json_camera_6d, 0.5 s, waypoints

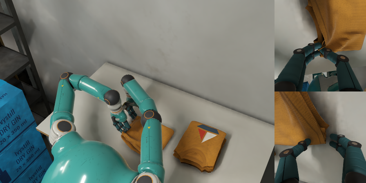R 8 138 1722, 24 81 54, -76 -19 62, 50, tips 0 -34 145, 12 33 146, -12 33 146. L -67 194 1593, 20 71 67, 79 29 -55, 0, tips 0 7 145, 12 -4 146, -12 -5 146. Camera 1327, -5 -72 -70
{"right": {"position": [0.008, 0.138, 1.722], "rotation": [-0.605, 0.557, -0.570, -0.761, -0.193, 0.620], "gripper": 0.050, "thumb": [0.000, -0.034, 0.145], "index": [0.012, 0.033, 0.146], "middle": [-0.012, 0.033, 0.146]}, "left": {"position": [-0.067, 0.194, 1.593], "rotation": [0.585, -0.637, 0.502, 0.785, 0.290, -0.547], "gripper": 0.000, "thumb": [0.000, 0.007, 0.145], "index": [0.012, -0.004, 0.146], "middle": [-0.012, -0.005, 0.146]}}

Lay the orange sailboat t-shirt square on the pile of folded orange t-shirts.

{"right": {"position": [-0.004, 0.140, 1.715], "rotation": [-0.599, 0.561, -0.571, -0.756, -0.162, 0.634], "gripper": 0.050, "thumb": [0.000, -0.035, 0.145], "index": [0.012, 0.033, 0.147], "middle": [-0.012, 0.034, 0.146]}, "left": {"position": [-0.068, 0.194, 1.593], "rotation": [0.585, -0.637, 0.502, 0.785, 0.290, -0.547], "gripper": 0.000, "thumb": [0.000, -0.022, 0.127], "index": [0.012, 0.018, 0.133], "middle": [-0.012, 0.018, 0.133]}}
